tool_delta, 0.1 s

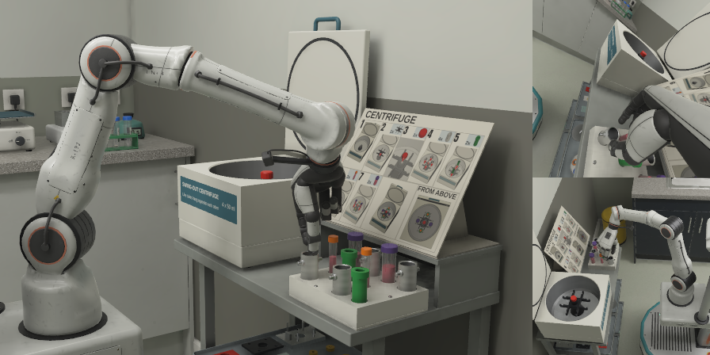R 91 407 1413, 7 100 1, -12 0 99, 25, tips 21 34 176, 22 99 178, 9 62 105, -14 57 94, -30 56 84. Base. Camera 531, 0 19 98, 100 0 0

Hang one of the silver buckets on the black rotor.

R501500518500500500494t500505500i499496500m500500500r500500500l500500500 B500500500
